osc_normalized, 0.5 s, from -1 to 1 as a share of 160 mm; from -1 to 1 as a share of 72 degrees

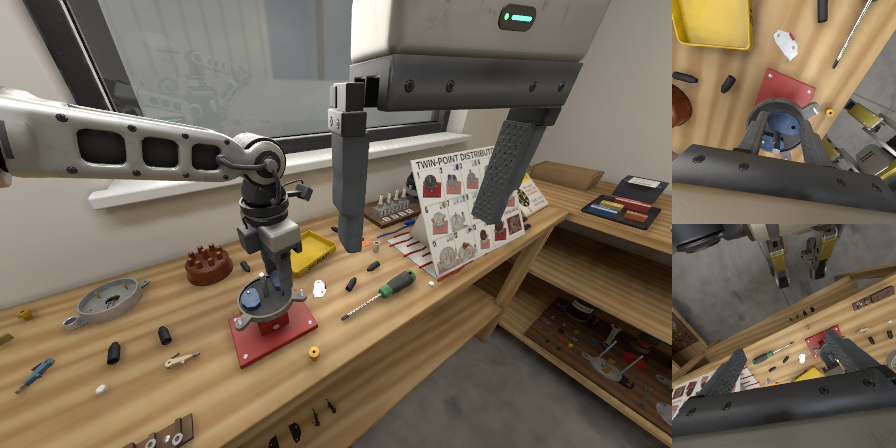R 244 -136 331, 0 0 -100, 0 100 0, 110. L 446 -21 124, 0 -1 -100, -92 -40 0, 44. Base. Head -18 31. Camera 126 -28 413, 82 -26 -51, -31 -95 0

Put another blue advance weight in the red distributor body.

[0.000, 0.000, 0.000, 0.000, 0.000, 0.000, -1.00, -0.001, -0.003, -0.069, -0.002, -0.007, -0.006, 0.38, 0.000, 0.000, 0.000, 0.000, 0.000]
